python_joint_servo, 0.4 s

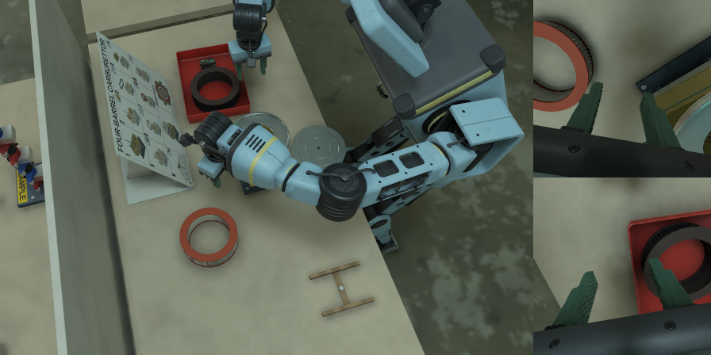R joints 131 52 -95 118 -81 91 -25, 448 -226 152, 0 1 -100, 100 1 0, 60. L joints 127 14 -96 66 99 -90 3, 611 79 141, 0 0 -100, -75 -66 1, 44. Torso joints 375. Base. Camera 664 686 1236, -13 -46 -88, -96 28 -1
right.servo_j([2.292, 0.902, -1.651, 2.053, -1.413, 1.581, -0.437])
right.gripper.move(0.060)
left.servo_j([2.216, 0.239, -1.669, 1.145, 1.721, -1.564, 0.049])
left.gripper.move(0.044)
torso.move(0.375)
base.move(0.000, 0.000, 0.000)

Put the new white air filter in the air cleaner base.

right.servo_j([2.293, 0.903, -1.651, 2.053, -1.413, 1.581, -0.437])
left.servo_j([2.103, 0.241, -1.695, 0.981, 1.654, -1.482, 0.159])
left.gripper.move(0.043)
